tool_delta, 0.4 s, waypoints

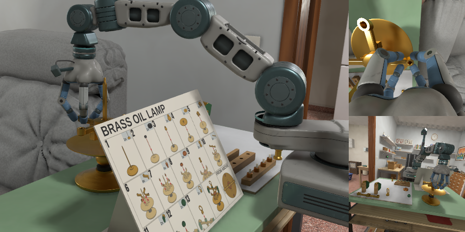R -233 327 1168, -2 100 1, -18 -1 98, 29, tips 0 -23 157, 24 0 157, 0 25 157, -24 0 157. Base. Camera 498, 1 26 96, 100 -4 0

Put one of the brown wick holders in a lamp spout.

R500500498500500500509t500494501i504500500m500505500r496500501 B500500500
